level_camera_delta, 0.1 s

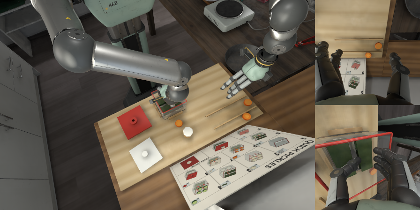R -27 685 379, -20 89 41, -39 -46 80, 29, tips 0 -25 145, 23 22 146, 0 22 146, -23 23 147. L 307 593 363, -2 100 1, 93 1 36, 120, tips 0 67 148, 23 -92 137, 0 -70 148, -23 -92 137. Base. Camera 761, -9 90 44, 99 10 0

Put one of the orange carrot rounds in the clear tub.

R500500500500500500501t500500500i500501500m500501500r500500500 L500500500500500500506t500509497i500491493m500497499r500490492 B500500500
